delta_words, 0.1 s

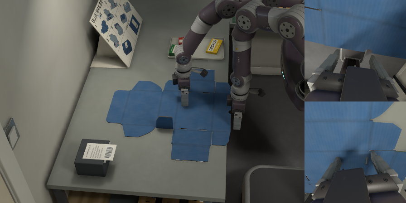R 49 1306 1418, 0 100 0, -3 0 100, 94. L 261 1318 1278, -1 100 0, 15 0 99, 94. Base. Camera 1321, -5 68 73, 100 7 0

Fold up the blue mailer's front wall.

R right 2 down 12 away 1 tipaway 0 open 1 L left 2 down 2 away 1 tipaway 0 B500500500
